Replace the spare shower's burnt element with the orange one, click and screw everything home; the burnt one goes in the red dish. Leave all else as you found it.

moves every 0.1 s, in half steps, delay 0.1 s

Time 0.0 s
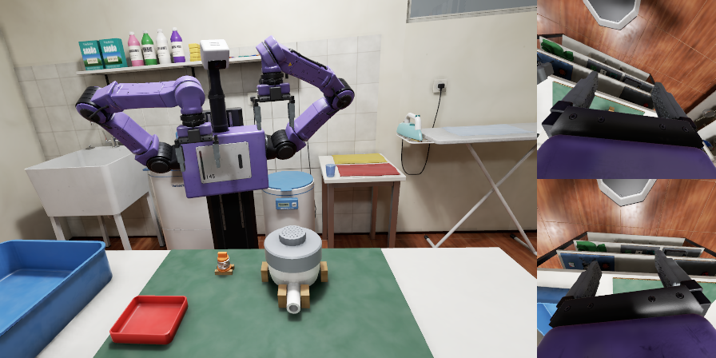C519 R445559454500600500599500514094e365508478 L504535473500600500599500514094e565516518

hold
R500494500 L500494500
R500480500e500482500 L500480500e500482500
R500462500e500464500 L500462500e500464500
R500448500e500450500 L500450500e500450500
R499448502e502448501 L500448500e499448502
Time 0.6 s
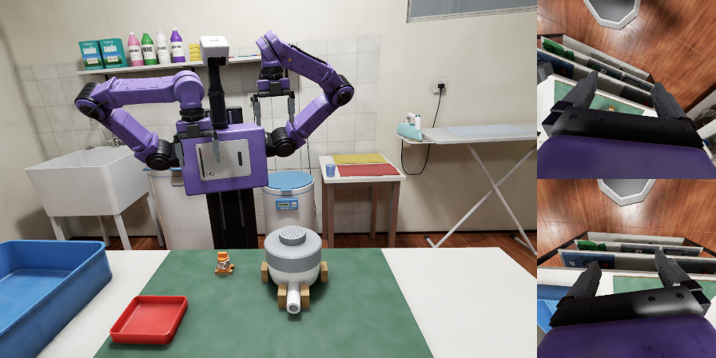C519 R445554453500600500599500514094e365505478 L504531473500600500599500514094e565513518

R500454500e500450500 L500452500e500452500
R500468500e500462497 L500466500e503464500
hold
L500498500
R500500500
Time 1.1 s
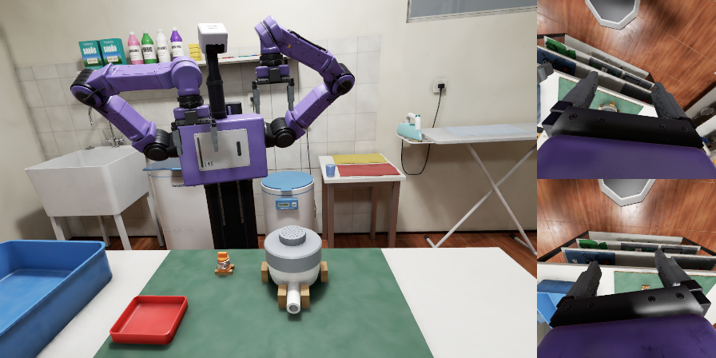C519 R445546454500600500599500514094e365495478 L504523473500600500599500514094e565503518

hold
hold
B503500502
B513500508
B529500518
B543501527
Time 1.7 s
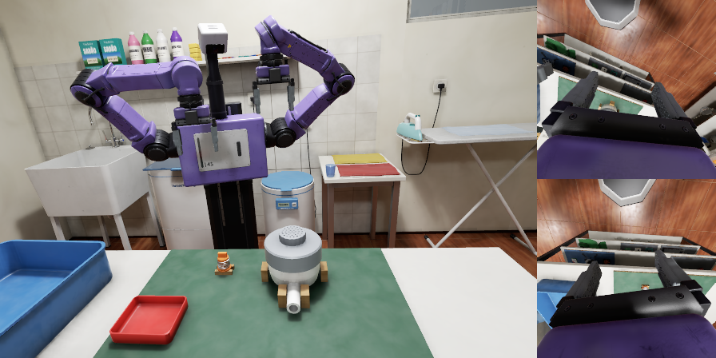C519 R446546452500600499599500515094e365495475 L505523472500600499599500515094e565504517

B552502533
B556502535
B555502533
R501498506 B549501529
B538501522
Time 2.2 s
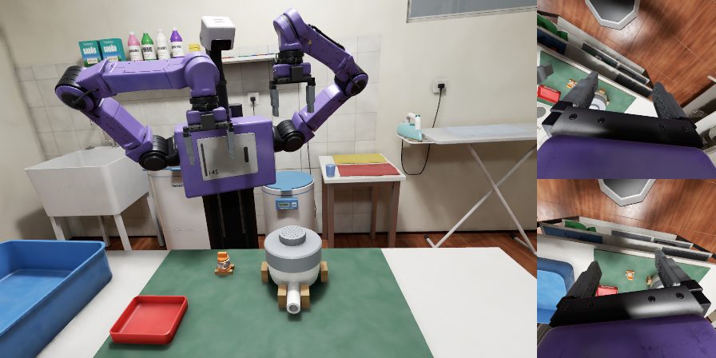C519 R462546425500600500596500527094e379495439 L519523451500600500596500527094e573504505

B523500514
hold
hold
R494496508
hold
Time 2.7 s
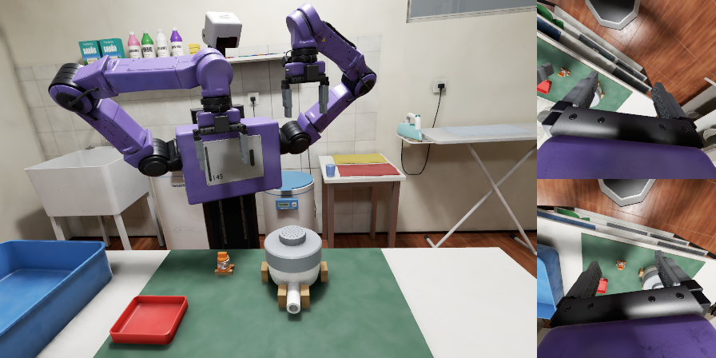C519 R469546415500600500595500531094e386495426 L524523444500600500595500531094e576504500

hold
hold
hold
hold
R530504467500534500500
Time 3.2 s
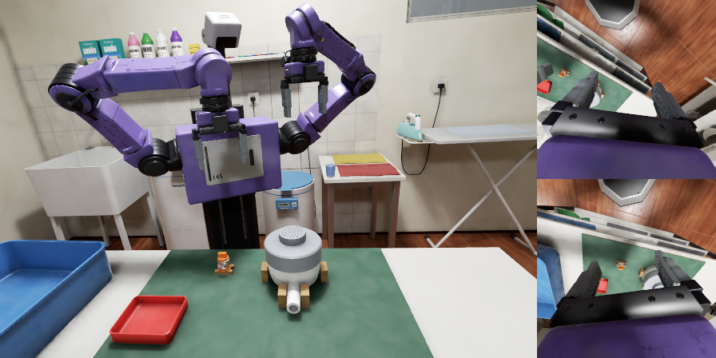C519 R469546415500600500595500531094e386495426 L524523444500600500595500531094e576504500

R562508429500570500500e574482498
R585512404500592500500e602482497
R589512402500596500500e610492498
R586512402498598499500e615502497
R584510403498598499500e621512496
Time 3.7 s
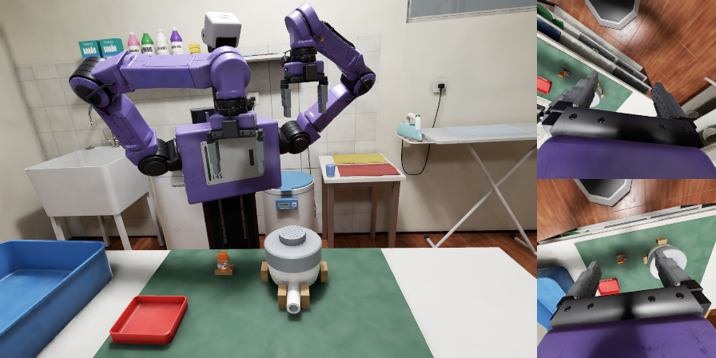C519 R482548401499600501598501482094e402492426 L524523444500600500595500531094e576504500

R585512401498598499500e625526494
R585516404497598498500e624544491
R576528417496592499500e611556489
R561538433496584499500e590558488
R538550456498566499500
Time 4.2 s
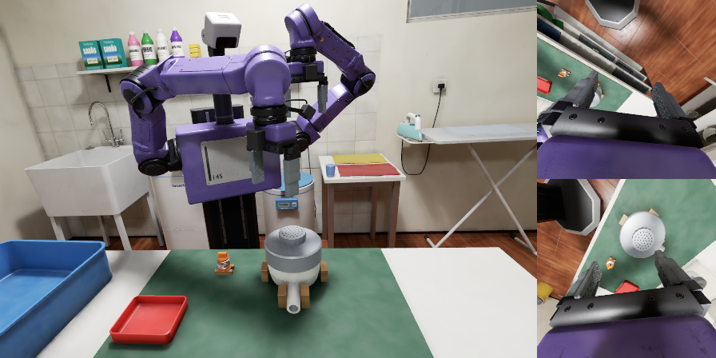C519 R501551380499600501558501418094e430500424 L524523444500600500595500531094e576504500

R522556474498548499500
R508542489498528499500
hold
hold
R500500500
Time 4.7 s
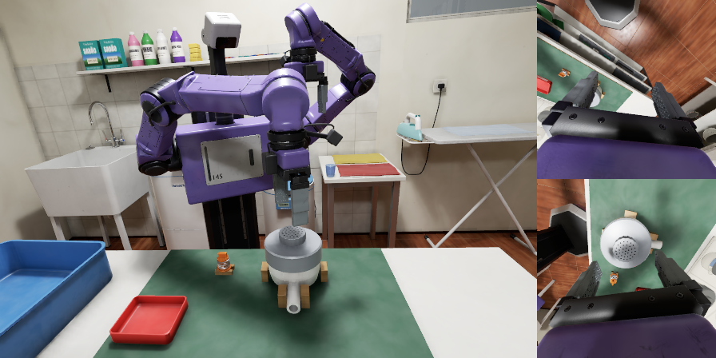C519 R506561374500600501526501403094e438507422 L524523444500600500595500531094e576504500

R500500500
hold
hold
R502524501500500500474
R500546503
R500562503
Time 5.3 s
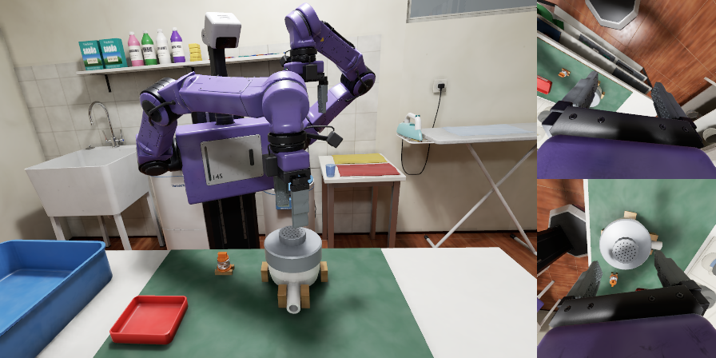C519 R507563374500600500526500403076e438506422 L524523445500600500595500531094e576504500

R500560503
R500548503
R502536501
hold
R500508500
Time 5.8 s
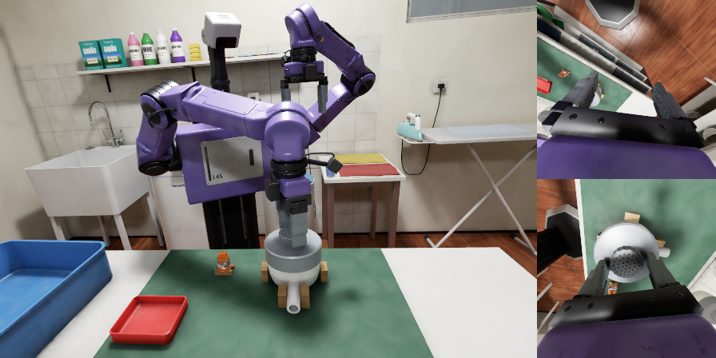C519 R507575374500600500526500403068e438508421 L524523444500600500595500531094e576504500

hold
hold
hold
R500500500500500500460
R500500500500500500460
R500500500500500500460
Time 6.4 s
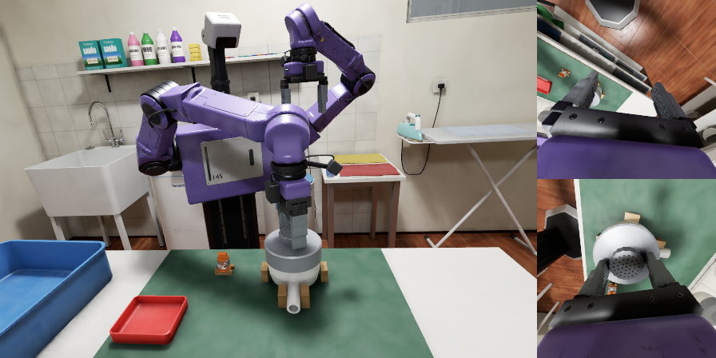C519 R507575374500600500526500403054e438508421 L524523444500600500595500531094e576504500

R500500500500500500490
R500500500500500500490
R500500500500500500490
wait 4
R500500500500478500500
R500500500500454500500e488506486
R500500500500420500500
R500500500500394500500
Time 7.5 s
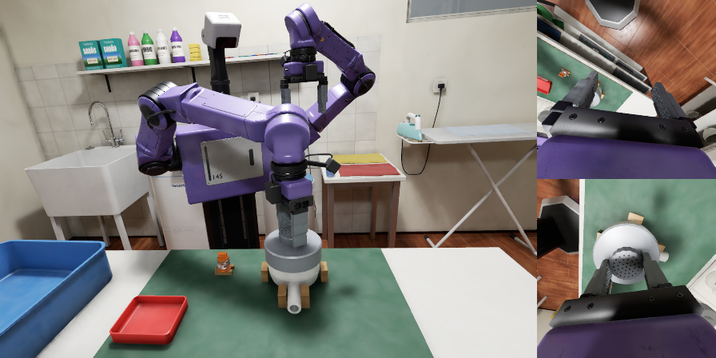C519 R507575374500600500542500409054e438508420 L524523444500600500595500531094e576504500

R500500500500380500500e481520476
R502500501500378500500
R502500501500378500500
R500500500501378498500e482522474
R500500500501378498500
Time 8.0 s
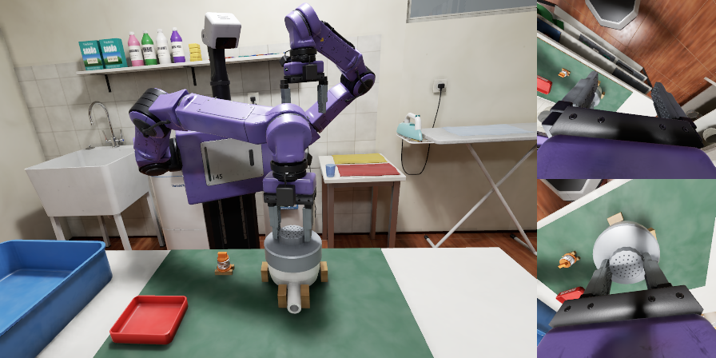C519 R507575374500600499598500481054e434512415 L524523444500600500595500531094e576504500

R500500500503380500500e485528474
R502500501502380501500
R500500503502378501500e491530478
R499500502500378500500
R499500502500378500500e490532480
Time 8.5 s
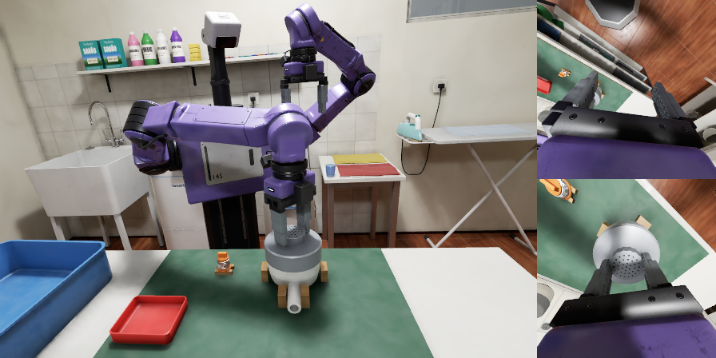C519 R507575374500600500570500571054e431518410 L524523444500600500595500531094e576504500

R500500500500378500500
R500500500502378501500
R500500500500378500500e498532483
R500500500500378500500
R500500500500380500500
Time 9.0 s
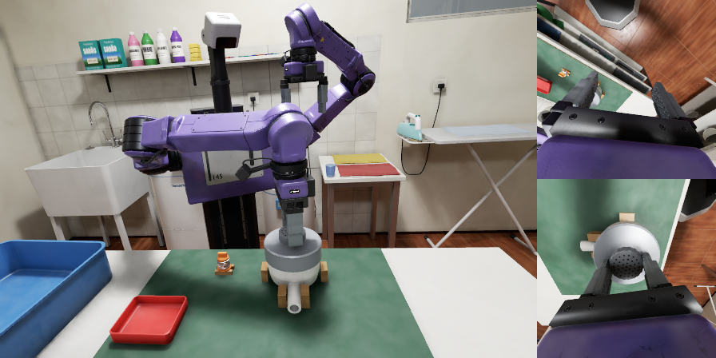C519 R507575374500600500480500598054e429525406 L524523445500600500595500531094e576504500

R500500500500380500500e500534487
R500500500500378500500
R500500500500378500500
R500500500500378500500e500534493
R502500501500378500500
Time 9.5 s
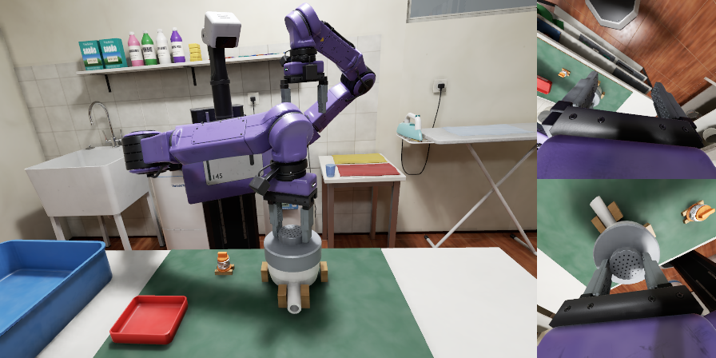C519 R507575374500600500408500538054e429532403 L524523444500600500595500531094e576503500

R502500501500378500500e504536495
R502500501500378500500
R500500500501378498500e506536495
R500500500501378498500
R500500500501380498500e507536498
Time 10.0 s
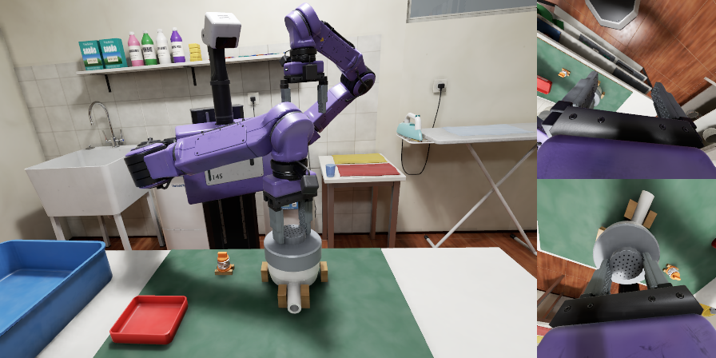C519 R507575374499600500417500445054e430539402 L524523444500600500595500531094e576504500

R502500501500380500500
R502500501500378500500
R502500501500378500500
R502500501501378498500
R502500501501386498500
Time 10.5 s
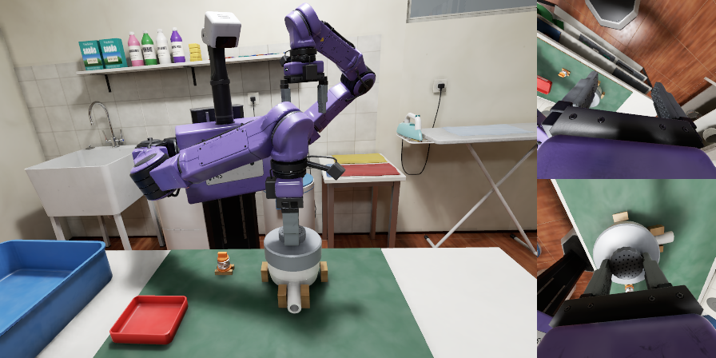C519 R507575374499600500499500400054e432546402 L524523444500600500595500531094e576503500

R500500500501422498500
R502500501500462500500
hold
hold
hold
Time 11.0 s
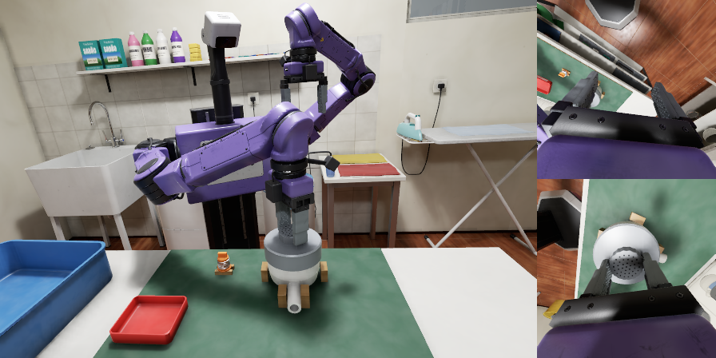C519 R507575374499600500543500410054e434549402 L524523444500600500595500531094e576503500

R500500500501500498512
hold
hold
R500500500
R500500500500508500500
R500500500500546500500
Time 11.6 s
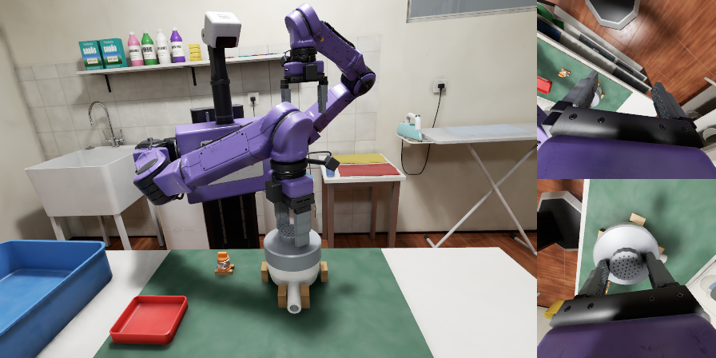C519 R507575374500600500543500410066e434549402 L524523444500600500595500531094e576503500

R500500500500588500500e490480497
R500500500500616500500
R500500500500624500500e490468497
R498498499500626500500
R500498500500626500500e490468500
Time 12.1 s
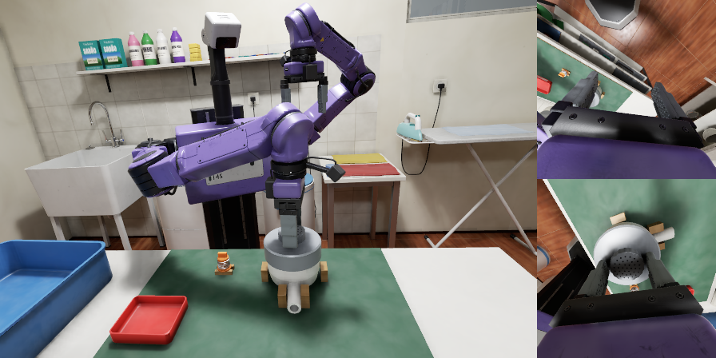C519 R507575374500600500469500405066e432544402 L524523444500600500595500531094e576504500

R500498500500626500500
R500500500500624500500e492468504
R498498499500626500500
R499500502500626500500e494468505
R500498500500626500500
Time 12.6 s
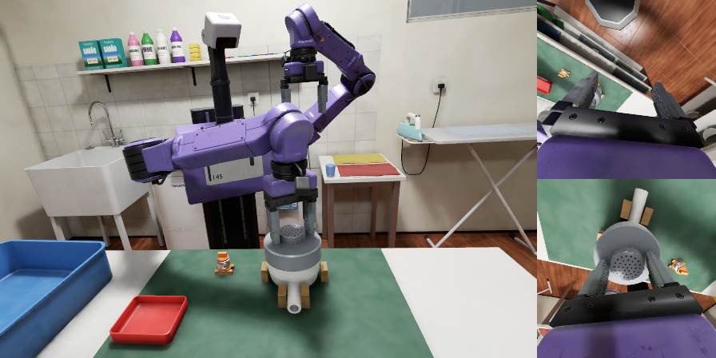C519 R507575374500600500403500475066e429536402 L524523445500600500595500531094e576504500

R500500500500624500500e500468507
R500498500500624500500
R499498502500626500500e498470509
R499500502500626500500
R500500500500626500500
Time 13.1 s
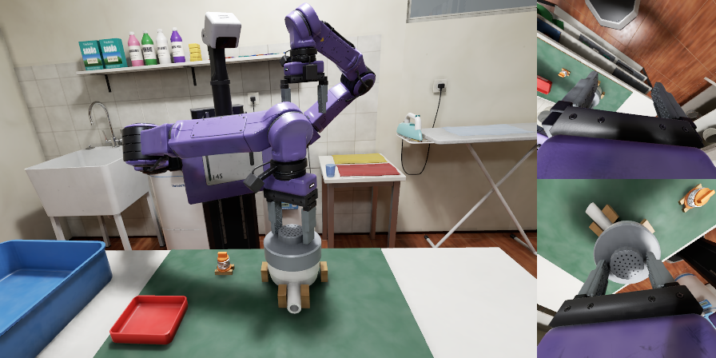C519 R507575374500600500428500569066e429528404 L524523444500600500595500531094e576504500

R500500500500626500500e505470514
R500498500500626500500
R500498500500624500500
R498498499500624500500e508472516
R500500500500626500500
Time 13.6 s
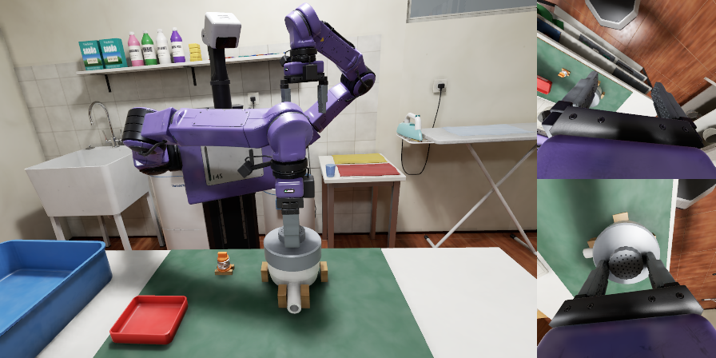C519 R507575374500600500519500598066e430521408 L524523444500600500595500531094e576504500

R498500499500626500500
R500500500500626500500e510474520
R500498500501626498500
R500500500501626498500
R500500500500624500500
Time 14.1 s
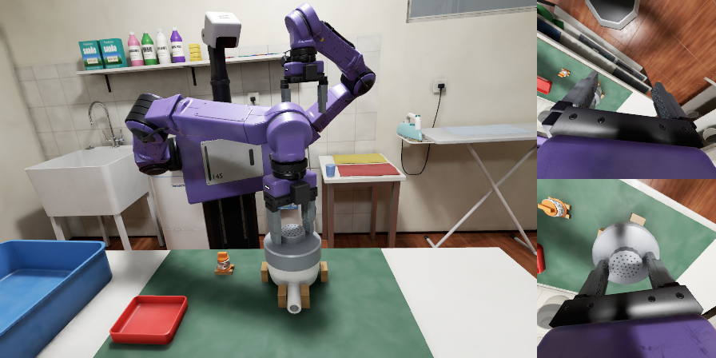C519 R507575374500600500594500535066e432515412 L524523444500600500595500531094e576504500

R500498500500624500500e515480524
R500498500500626500500
R498498499500626500500
R498500499500626500500e516482525
R500498500500624500500
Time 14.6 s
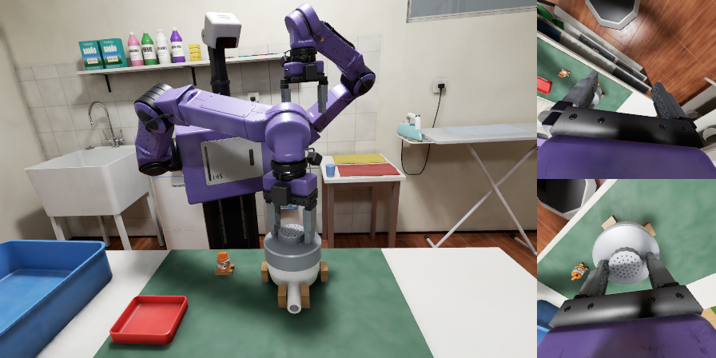C519 R507575374500600500580500440066e436510418 L524523444500600500595500531094e576504500

R500500500500618500500
R500500500500580500500
R500500500500538500500
hold
hold
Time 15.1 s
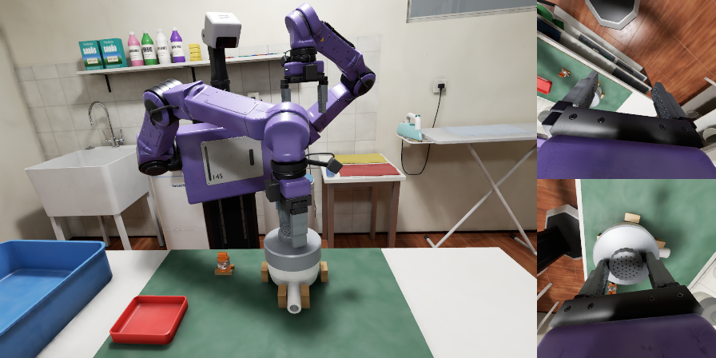C519 R507575374500600500526500403066e440507423 L524523445500600500595500531094e576504500

hold
R499500502500500500460
R499500502500500500460
R500500500500500500460
R500498500500500500490
R500498500500488500490
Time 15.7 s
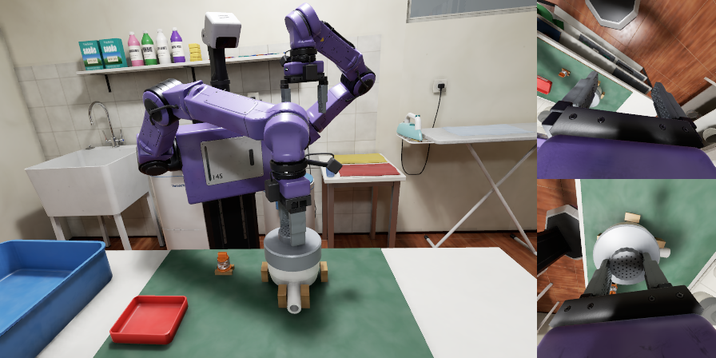C519 R507575374500600500526500403054e440507423 L524523445500600500595500531094e576504500

R500498500500468500490
R500498500500438500500e488508483
R500498500500410500500
R500498500500390500500
R500498500500380500500e479516474
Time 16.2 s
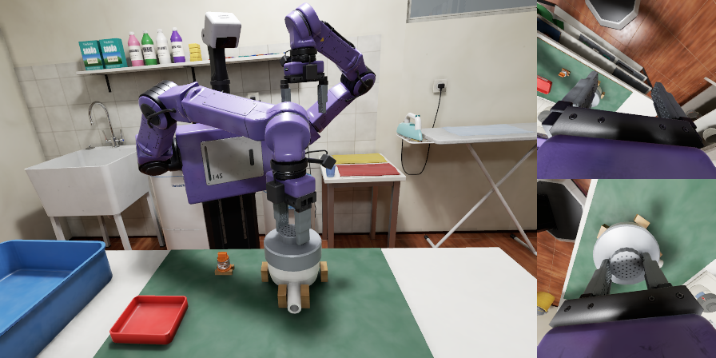C519 R507575374500600500564500423054e438508421 L524523444500600500595500531094e576504500

R500498500498378499500
R500498500500378500500
R500498500500378500500e482522474
R500498500500378500500
R500500500501380498500
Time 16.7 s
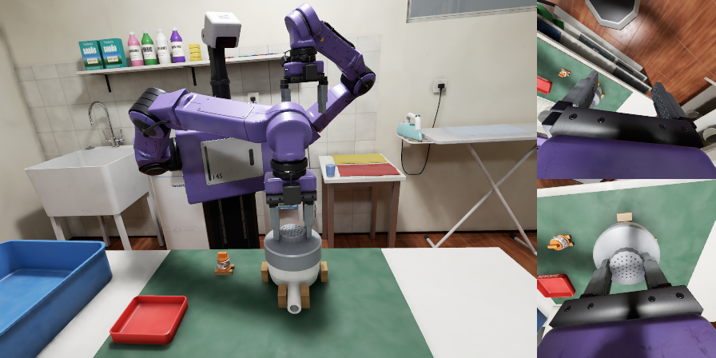C519 R507574374499600500599501511054e434512415 L524523444500600500595500531094e576504500

R500500500501380498500
R500498500500378500500e488528479
R502498501500378500500
R502498501500378500500
R502498501500378500500e492530481
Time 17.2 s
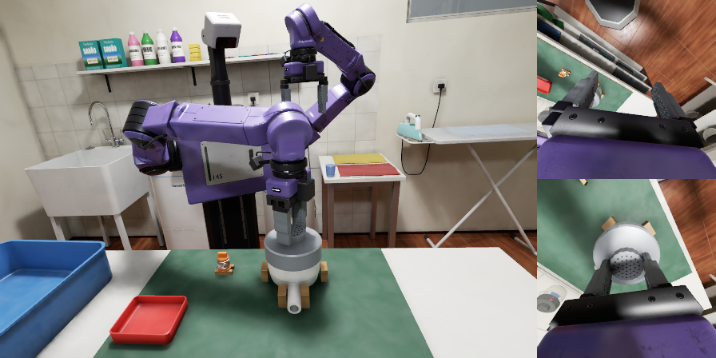C519 R507574374500600500547500588054e431518410 L524523444500600500595500531094e576504500

R500498503500378500500
R500500500500378500500
R500500500501378498500e495532484
R500498500500378500500
R500498500500380500500e495536486
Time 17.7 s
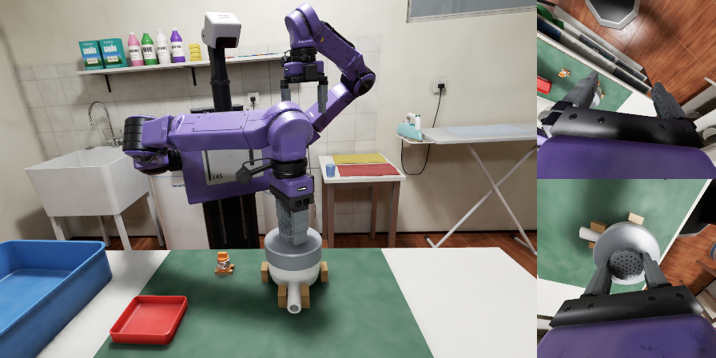C519 R507574374500600500452500588054e429524406 L524523444500600500595500531094e576504500

R500498500500380500500
R499500502500378500500
R500500503500378500500e500534490
R500498503500378500500
R502498501500378500500
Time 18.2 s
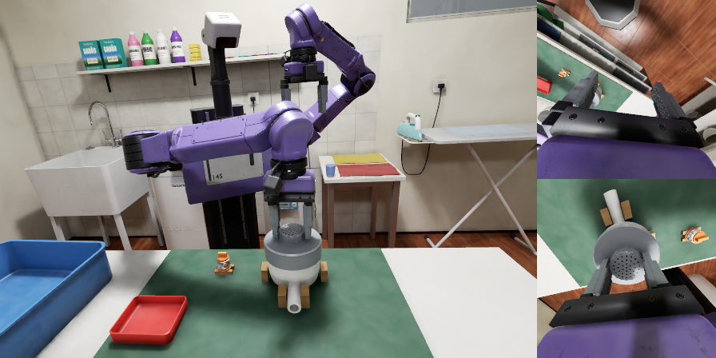C519 R507574374500600500401500510054e429532403 L524523444500600500595500531094e576504500

R500500500501378498500e505534494
R500498500501378498500
R500498500500378500500e508536496
R500498500500380500500
R499498502500380500500e508534499
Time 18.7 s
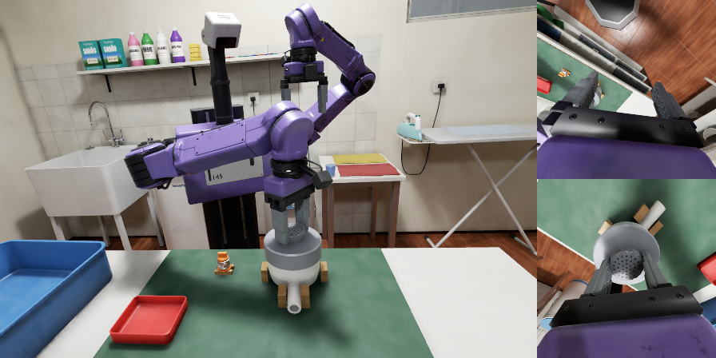C519 R507574374500600500436500423054e430540402 L524523444500600500595500531094e576504500

R500498503500378500500
R500498503500378500500e510536503
R502498501500378500500
R500494500501402498500
R500486500500444500500
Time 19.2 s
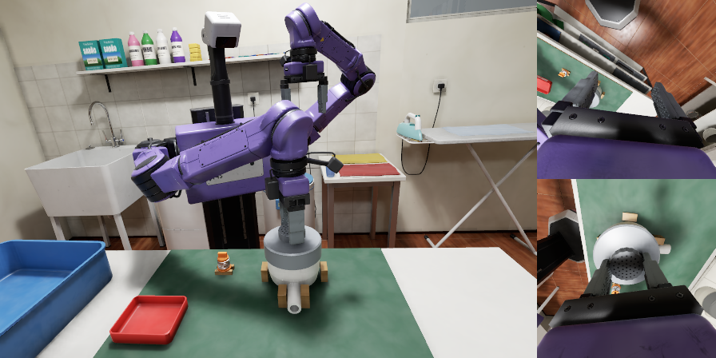C519 R507574374500600500528500404054e433547402 L524523444500600500595500531094e576503500

R500482500500480500500
hold
R499494502
hold
hold
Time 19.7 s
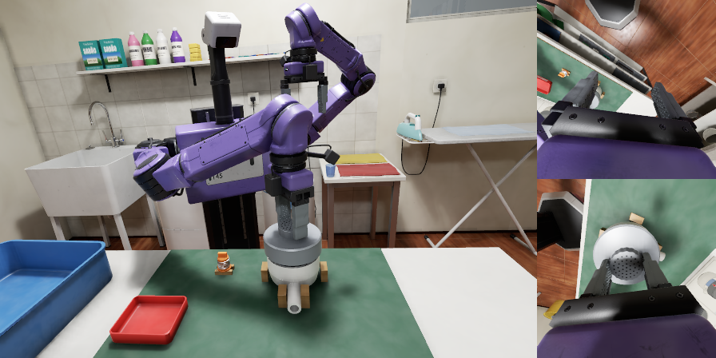C519 R507571374500600500542500409054e434547403 L524523445500600500595500531094e576504500

R500500500
R497482498500508500500 L503502490500478500490
R492448494500520500500 L511506473500440500500
R472434481500546500500e484446501 L515510456500406500483
R444448465500576500500 L519512449500390500500
R417474450500600500500 L520512447500386500500
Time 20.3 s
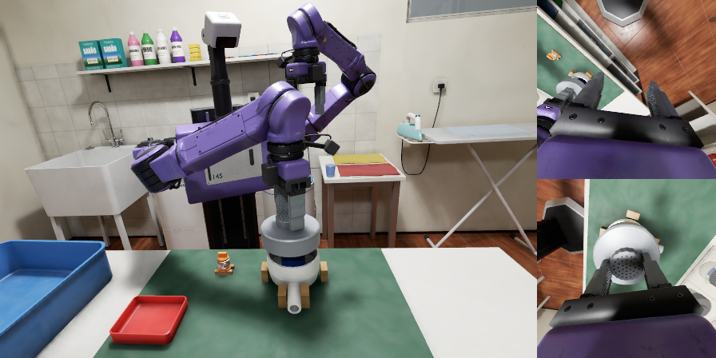C519 R505564373500600500530500405054e433541403 L526524440500600500581500559075e576504498

R403490439500610500500 L518510446500386500500
R397498437500612500500 L518512446500386500500
R399500438500610500500 L519512449498388499500
R409514444500606500500 L520512450498388499500
R427536454500600500500 L520512447498386499500
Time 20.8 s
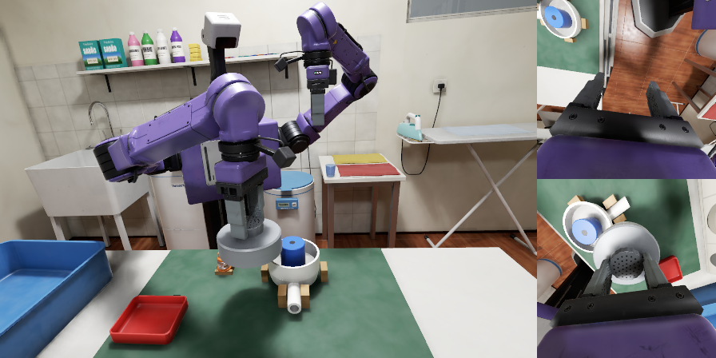C519 R484561360500600500449500414054e415533399 L530527428500600500503500600075e575504491

R450562470500586500500 L520512447500386500500e498512463
R473582482500570500500 L520512447500386500500
R492596494500560500500e477538490 L520512447500388500500
R498600499500554500500e484542491 L521512448498386499500
R500588503500542500500e488538493 L520514450498388499500
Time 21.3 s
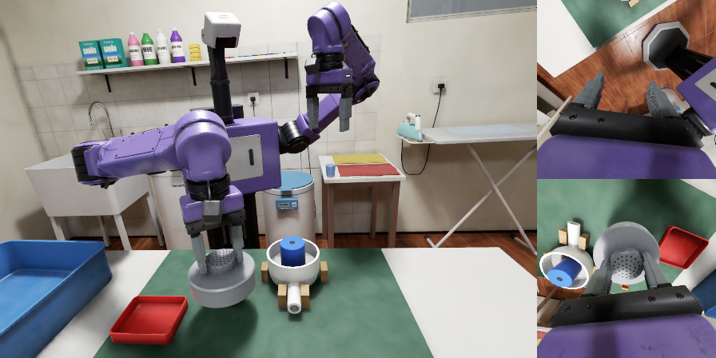C519 R473576353500600500406500465054e404536398 L535529416500600501423499564075e574506483

R499566502500524500500 L519516452500388500500
R500540500 L513516462500410500500
R502518501 L508510479500448500500
L503504492500480500500
R500500503
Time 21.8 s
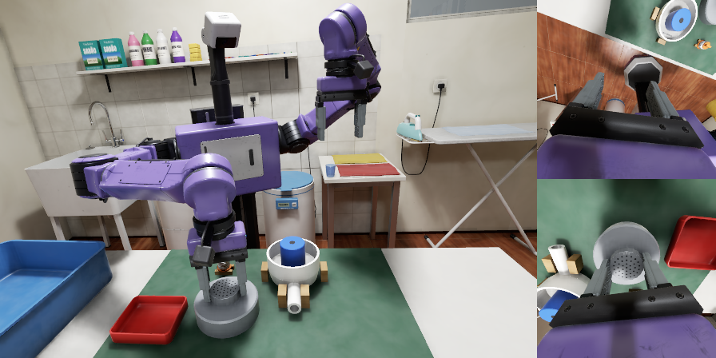C519 R473590353500600500401500483054e402541397 L539533406499600501400499493075e573509476

hold
hold
R500500500500500500518
hold
R500500500
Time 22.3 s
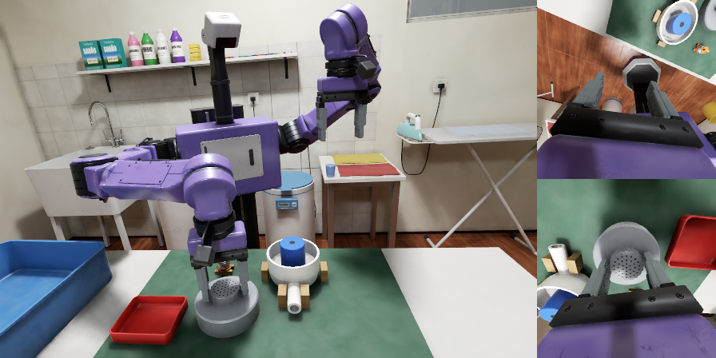C519 R474590353500600500401500483072e402542397 L539533406499600501400499491075e572509476

hold
R500482500500506500500 L502512491508486509500
R500450500500520500500 L504536475525458524500
R503420502500532500500 L507558458539434537500
R509410504500540500500e517448510 L510570450546422542500
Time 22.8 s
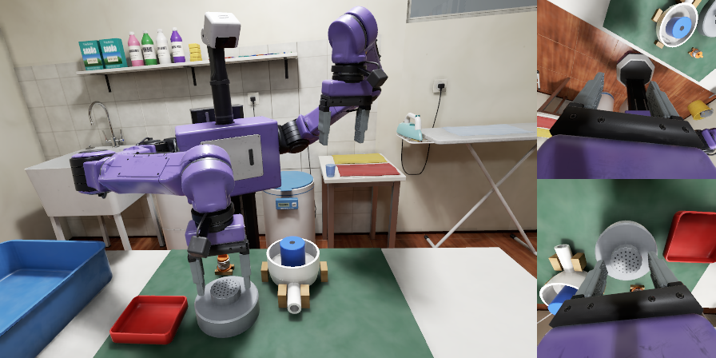C519 R473585353500600500400500491072e402539397 L539536403489599509403492475075e572511474

R523420512500552500497e526450512 L509572449546420545500
R538440523500574500500e535452514 L506570449546420545500
R553462535500590500496e544452515 L505568446546420545500
R567480543500600500500e552458517 L508568443546420545500
R575492547500604500500 L503566442545420544500
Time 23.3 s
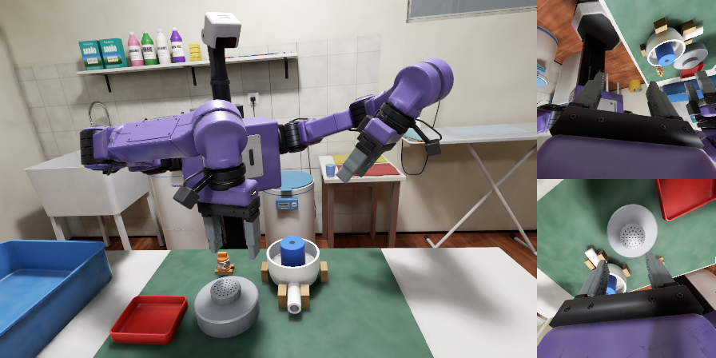C519 R481570358500600500410500543065e408528400 L541552391445580522444484419075e573527461

R578498549500604500500 L494564445543422543500
R578498549501604498500 L478558453533438535500
R577496551501606498500e565472529 L462554461519464522500
R572498547501600498500e564480528 L447548470
R564504541500590500500e557486528 L434544478
